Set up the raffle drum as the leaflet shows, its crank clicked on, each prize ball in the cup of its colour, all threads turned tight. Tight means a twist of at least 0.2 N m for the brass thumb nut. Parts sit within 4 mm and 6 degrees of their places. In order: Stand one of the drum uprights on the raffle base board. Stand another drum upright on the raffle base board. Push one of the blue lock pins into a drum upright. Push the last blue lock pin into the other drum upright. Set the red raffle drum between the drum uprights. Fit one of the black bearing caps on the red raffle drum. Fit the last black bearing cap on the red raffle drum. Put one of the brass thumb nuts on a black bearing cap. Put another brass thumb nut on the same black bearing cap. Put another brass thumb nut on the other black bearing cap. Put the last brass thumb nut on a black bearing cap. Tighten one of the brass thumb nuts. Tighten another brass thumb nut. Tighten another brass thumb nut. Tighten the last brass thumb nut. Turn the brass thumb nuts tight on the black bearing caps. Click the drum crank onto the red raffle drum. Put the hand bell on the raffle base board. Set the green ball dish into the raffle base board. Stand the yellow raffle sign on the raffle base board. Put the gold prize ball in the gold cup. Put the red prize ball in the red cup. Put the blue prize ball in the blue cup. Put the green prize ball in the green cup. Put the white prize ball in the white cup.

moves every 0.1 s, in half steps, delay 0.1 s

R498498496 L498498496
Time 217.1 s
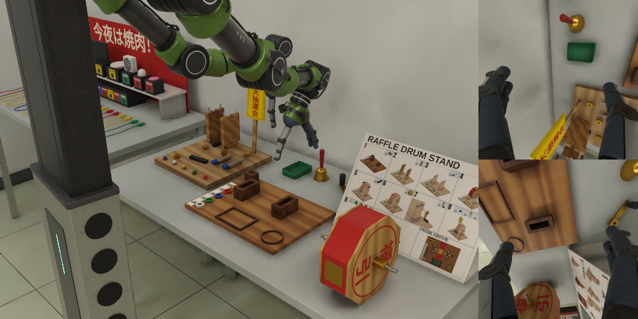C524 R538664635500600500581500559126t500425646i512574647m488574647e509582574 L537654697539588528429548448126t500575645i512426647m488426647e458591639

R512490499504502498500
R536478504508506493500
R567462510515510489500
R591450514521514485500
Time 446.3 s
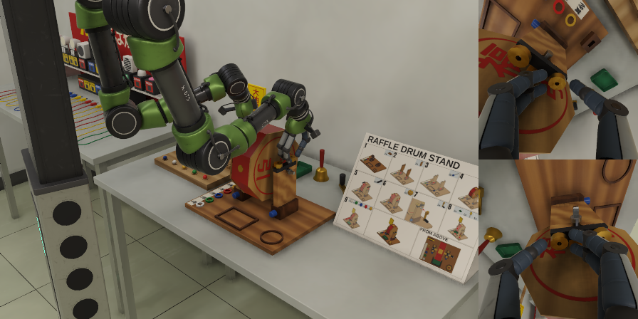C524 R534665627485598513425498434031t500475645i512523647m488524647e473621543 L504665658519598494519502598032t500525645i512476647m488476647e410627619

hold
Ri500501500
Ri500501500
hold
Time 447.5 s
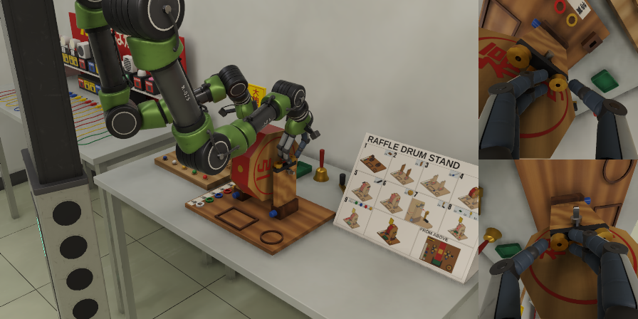C524 R534666627485598513425498434024t500479645i512521646m488520647e473621543 L504665658519598494518503598025t500521645i512479647m488480647e410627619

Rt500508497i500494498m500494498 L500502500500502500500t500493497i500504498m500504497
R498502500500504500500t500520489i500484493m500485493 L500502500500504500500t500481489i500511494m500514492
R498502500500508500500t500531480i500475487m500476487 L500502500500508500500t500469481i500521489m500524487
R498500500500516500500t500532480i500473487m500475487 L500500500500520498500t500468481i500523489m500525487
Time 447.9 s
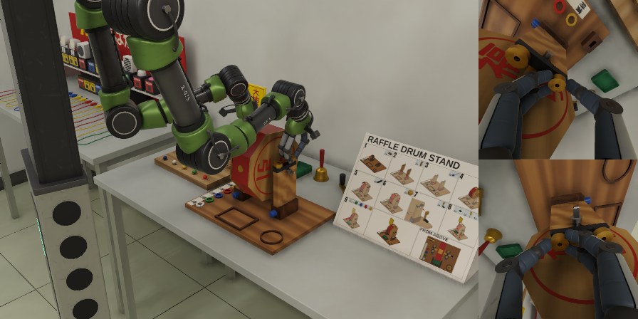C524 R534666628485598513424497435015t500484645i512517646m488515646e474621543 L505666658518598494519503598016t500517644i512484645m488484646e410627619

R498500498500524500500t500532480i500471486m500473486 L498498498502532498500i500526488m500527487
R496498498502530500500t500531481 L498498498502540498500
R496498498502532498500i500472487 L498498500502544498500
R498498498502532498500 L498498500502544498500
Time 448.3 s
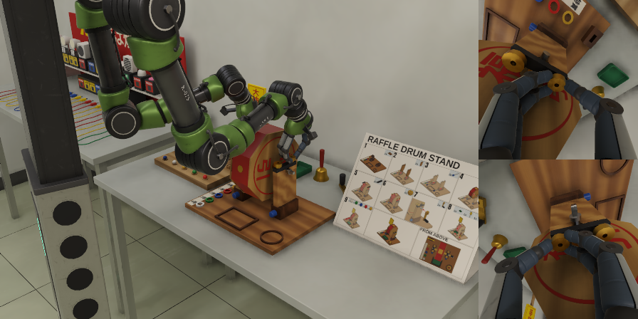C524 R534666628487598515416497445013t500485644i512516645m488515646e473621543 L505666658517598491536503593014t500516643i512484645m488486645e409627618

R498498498500532498500 L498498500500544500500m500523488
R498498498500534500500 L498498500500544500500
R498498498500532500500 L500498500500544500500
R498498498502526500500 L500498500502536498500
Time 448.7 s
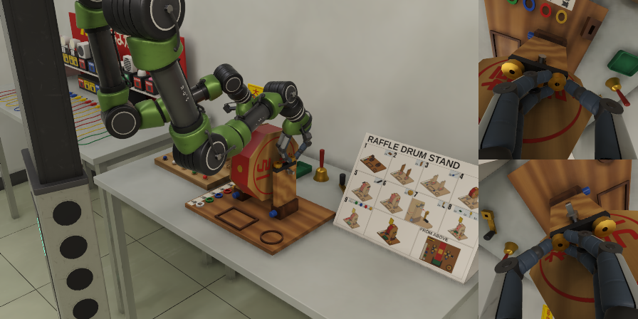C524 R535666628490598517408497461013t500485644i512516645m488515646e471622543 L505666658514598486558503581013t500516643i512483645m488487645e408627619

R498498498502520500500 L498498500502528498500
R498498498502516500500 L498498500500520498500i500528487m500522489
R498498498500514500500i500474489 L498498500500516498500
R498498498500512498500 L498498498500516498500
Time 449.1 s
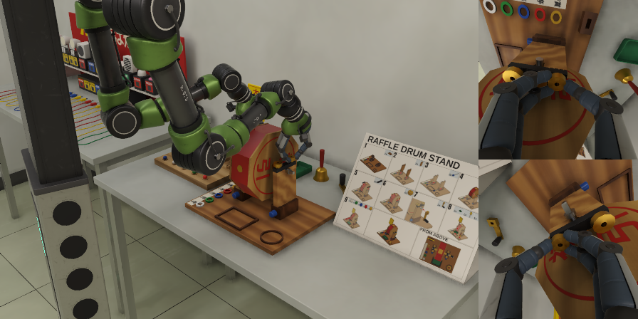C524 R534666627492598518404497472013t500485644i512516645m488515646e471622543 L505666658512598485570503571013t500515643i512483646m488487645e408627619

R498498498500512498500 L498498498500516498500
R498498498502512498500 L498498498500516500500
R498500498502512500500 L498498500500516500500
R498500498502512500500 L498498498500516500500
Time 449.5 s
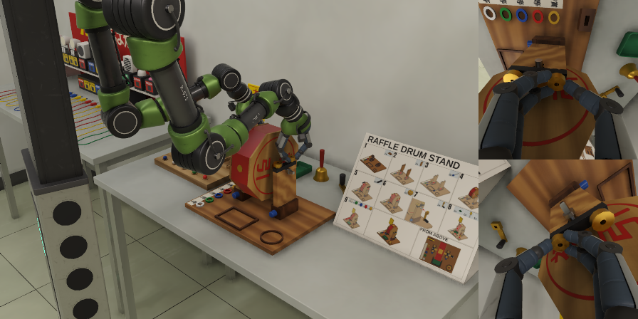C524 R534666627494598518403498478013t500485644i512516645m488515646e470622544 L505666658511598484576503565013t500515643i512483646m488487645e409627619

R498500498500512500500 L498498498500516498500t500471484i500528486
R498498500500512500500 L498498498500514498500
R498498500502512500500 L500498498500514498500
hold
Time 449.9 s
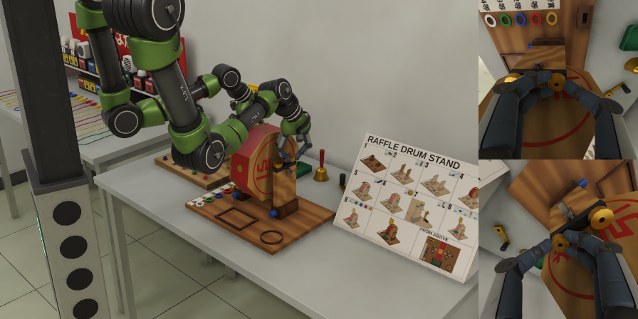C524 R534666627494598518401497484013t500485644i512515645m488515646e470622544 L505666658510598483581502558013t500515643i512483645m488487645e409627620

R498498498502506498500
hold
hold
Rm500472485
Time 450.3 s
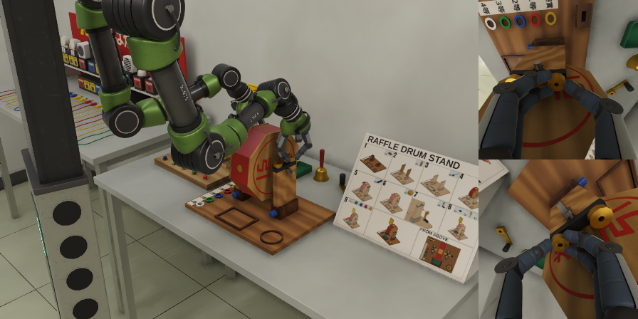C524 R534666627495598519401498486013t500485644i512515645m488515646e470622544 L505666658509598482583502556013t500515643i512483645m488487645e410627620

hold
Rt500517492i500486495m500485494 Lt500485494i500515494m500512495
R496498498502500500500t500501500i500499500m500500501 L496496498502500500500t500501500i500501500m500501500
R496498498502498500500t500499500i500501500m500502500 L496496498502498500500t500501500i500499500m500499500
Rt500498500i500503500m500503500 Lt500502500i500498500m500497500
R498500498500496500500t500498499i500503500m500503499 L498498498500496500500t500501500i500498500
R498498498500494500500i500503500 L498498498500492500500
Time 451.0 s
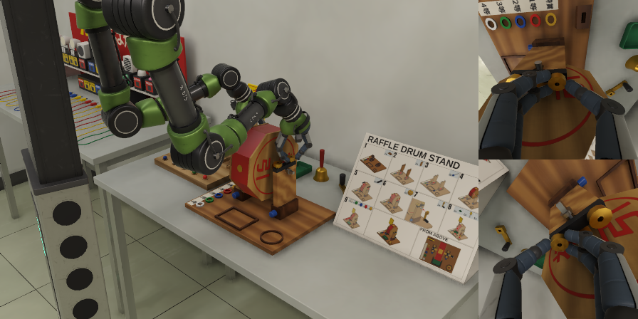C524 R534666627495598519401498485019t500482645i512517645m488517647e470622544 L505666658509598483582502557018t500518643i512481646m488485646e409627620

R498498498500482500500t500499500m500502500 L496498498500476500500t500500499
R500498500500464500500t500499500i500502500 L496500498500452500500m500500499
R500500500500450500500i500499500 L496500498500432500500
R500498500500442500500i500499500 L496498498500420500500
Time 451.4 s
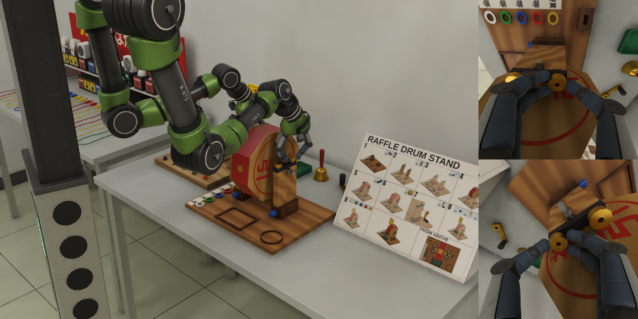C524 R534666627493598518403498476023t500480644i512520645m488519646e470622543 L505666658511598484575502566021t500519643i512480646m488483646e409627619

R500498498502440500500i500500501m500502500 L496498496500416500500
R500498498502438500500 L498498496500414498500
R502498500502448500500m500502500 L498498496502428498500
L500498498502454498500t500498500
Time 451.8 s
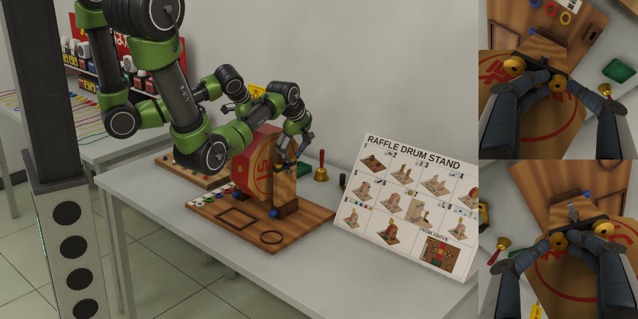C524 R534666628487598515416497445024t500479644i512520646m488521646e472622543 L504666658517598490537503593021t500520643i512480646m488482645e408627618

Lm500502500
hold
Ri500500499
hold
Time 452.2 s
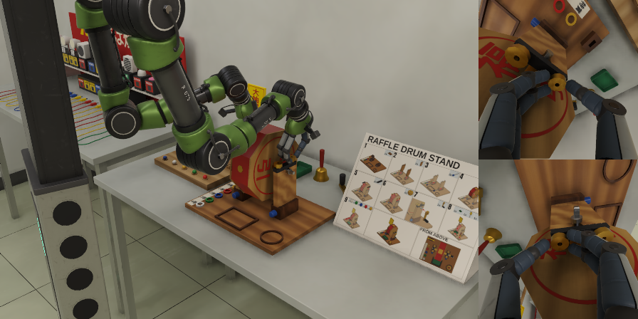C524 R534666628485598513425498434025t500479644i512521646m488522647e473621543 L504666658519598495518502598020t500519643i512480646m488483645e409627618

Rt500501501i500497500m500496500 Lt500505502i500502501m500498501
R498498496t500509501i500491501m500489500 Li500506501
Rt500506498i500496499m500493498 Lt500494498i500506498m500506498
R498500496t500517492i500487495m500486494 L500500498500502502500t500480492i500514494m500516494
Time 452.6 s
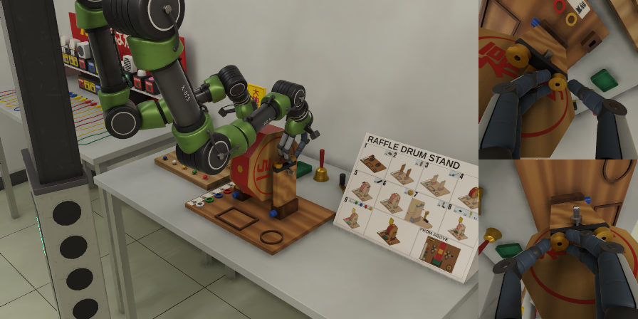C524 R534666628485598514425498434018t500482646i512518647m488517647e473621543 L504665658519598494518502598023t500522645i512482647m488482646e409627618

R498500496500502500500t500527484i500479490m500480490 Lt500470486i500521490m500524490
R498498498500504500500t500522489i500483493m500485493 L500498498500504500500t500478490i500516493m500518492
R498498498500508500500t500522490i500481493m500485494 L498498498500508500500t500480491m500518493
R498498496500514500500t500525487i500478491m500484493 L498498498500520500500t500480491i500517493m500519492
